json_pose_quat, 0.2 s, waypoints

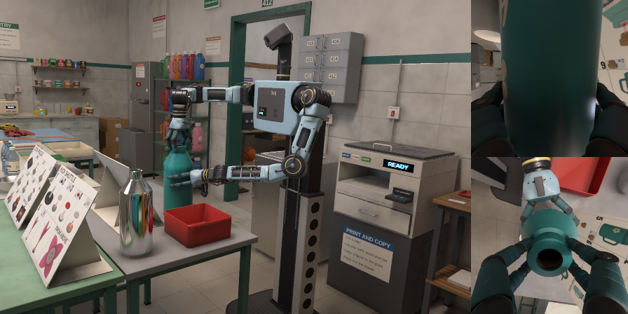R 472 -176 312, 0 0 -100, 95 33 0, 46, tips 19 -31 130, 19 32 131, -19 32 131, -19 -32 131. L 466 -166 173, 46 -85 -24, 88 48 0, 112, tips 19 69 128, 19 -69 129, -19 -72 127, -19 72 127. Base. Camera 1119 1309 590, -53 -83 -19, -85 53 5
{"right": {"position": [0.472, -0.176, 0.312], "rotation": [0.001, 0.580, 0.815, 0.000], "gripper": 0.046, "thumb": [0.019, -0.031, 0.130], "index": [0.019, 0.032, 0.131], "middle": [-0.019, 0.032, 0.131], "ring": [-0.019, -0.032, 0.131]}, "left": {"position": [0.466, -0.166, 0.173], "rotation": [0.528, 0.402, 0.678, -0.316], "gripper": 0.112, "thumb": [0.019, 0.069, 0.128], "index": [0.019, -0.069, 0.129], "middle": [-0.019, -0.072, 0.127], "ring": [-0.019, 0.072, 0.127]}, "base": [0.000, 0.000, 0.000]}

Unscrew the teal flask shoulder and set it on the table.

{"right": {"position": [0.472, -0.176, 0.311], "rotation": [0.000, 0.582, 0.813, -0.001], "gripper": 0.048, "thumb": [0.019, -0.033, 0.130], "index": [0.019, 0.034, 0.131], "middle": [-0.019, 0.034, 0.131], "ring": [-0.019, -0.034, 0.131]}, "left": {"position": [0.466, -0.167, 0.173], "rotation": [0.529, 0.401, 0.678, -0.316], "gripper": 0.107, "thumb": [0.019, 0.045, 0.134], "index": [0.019, -0.031, 0.135], "middle": [-0.019, -0.032, 0.135], "ring": [-0.019, 0.033, 0.135]}}
